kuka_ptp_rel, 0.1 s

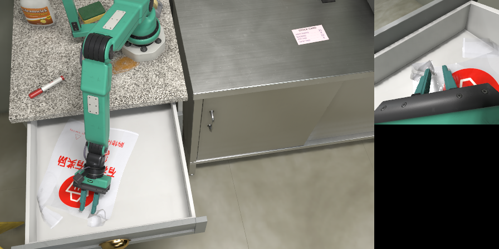R joints 24 63 95 -26 -1, 578 -257 36, 68 -30 -67, -40 -92 1, 29. Camera 1026 -29 1374, -47 10 -88, 16 99 2

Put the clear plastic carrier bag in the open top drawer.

GRIP(44.8)
